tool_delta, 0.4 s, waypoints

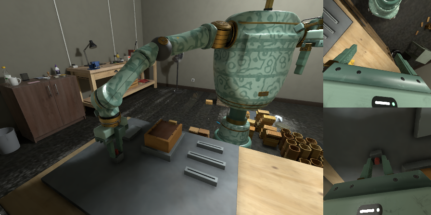R -170 364 420, 0 100 -1, 46 0 89, 27. L 518 88 501, 0 100 0, 98 0 18, 110. Base. Camera 1274, 0 41 91, 100 1 0

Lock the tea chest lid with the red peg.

R500500502500500500473 L500500500 B500500500
